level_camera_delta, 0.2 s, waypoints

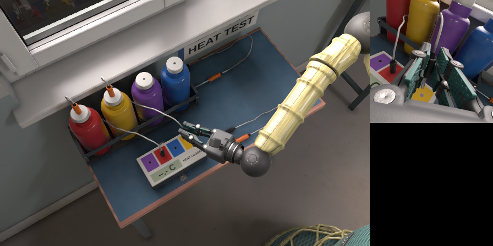R 8 1028 423, -82 28 51, 52 -4 85, 15. Base. Camera 1195, 0 92 40, 100 0 0

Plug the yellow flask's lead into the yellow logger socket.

R508515488508513517485 B500500500
